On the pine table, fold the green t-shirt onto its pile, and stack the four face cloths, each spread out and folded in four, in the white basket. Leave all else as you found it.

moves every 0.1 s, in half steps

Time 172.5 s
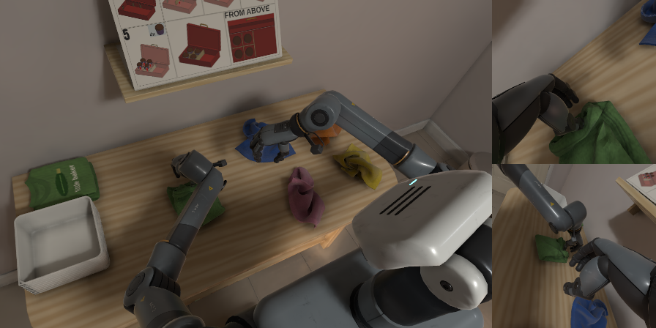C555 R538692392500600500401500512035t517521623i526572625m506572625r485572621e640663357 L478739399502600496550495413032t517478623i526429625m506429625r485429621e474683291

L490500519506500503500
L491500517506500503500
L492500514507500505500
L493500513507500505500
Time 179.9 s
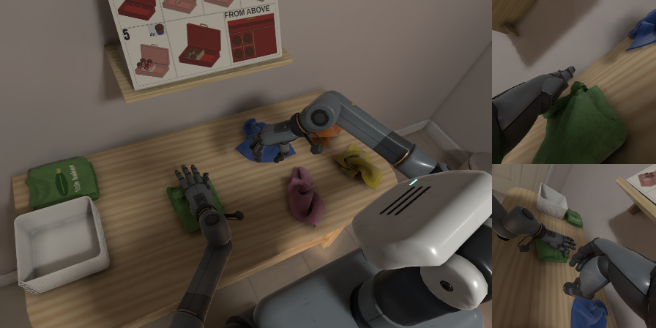C555 R538692392500600500401500512035t517521623i526572625m506572625r485572621e640663357 L486746384480590539542544421028t560397574i533357597m506347601r478356597e486699260

L499500498497500499500t499500500
L499500494496498498500
L500500491494498497500
L501502490494498497500t497499500i500500499
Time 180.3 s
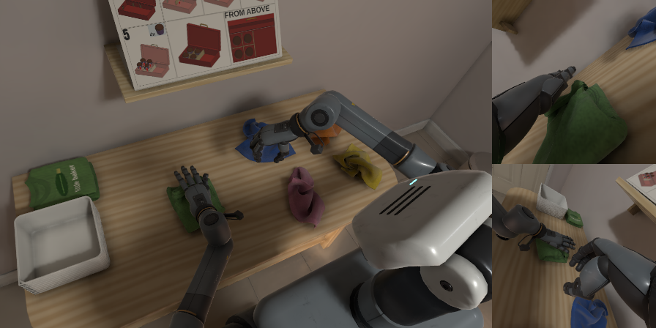C555 R538692392500600500401500512035t517521623i526572625m506572625r485572621e640663357 L486746383480591536543541420029t561398574i533357597m506347601r478356597e486700259

L500500491494496497500i500500499
L499500489493496495500i500500499
L500500488491498496500t501500500
L500500488491498496500t499499500
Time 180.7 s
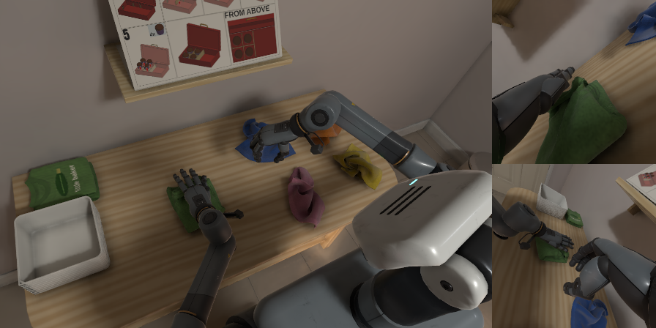C555 R538692392500600500401500512035t517521623i526572625m506572625r485572621e640663357 L486746381483594531546535419028t558397574i533357596m506347601r478356597e487700259

L501500490493496495500t500499500i500500501
L500500491494496497500t500500501
L501500493495498498500
L499500494496498498500
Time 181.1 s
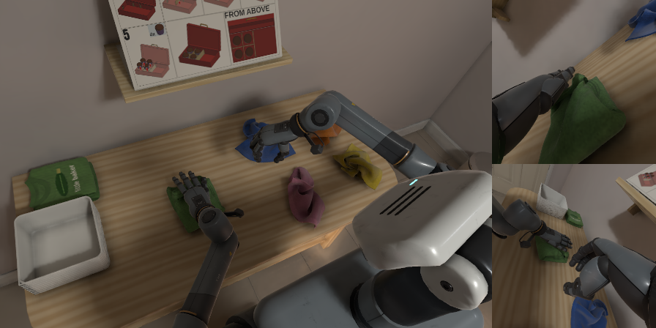C555 R538692392500600500401500512035t517521623i526572625m506572625r485572621e640663357 L487746379484595526549530418028t559397574i533357597m506347601r478356597e488700258

Lt500500499
Lt499499499
Lt498499500
Lt499499500
Lt501500500
L502504499t501500500
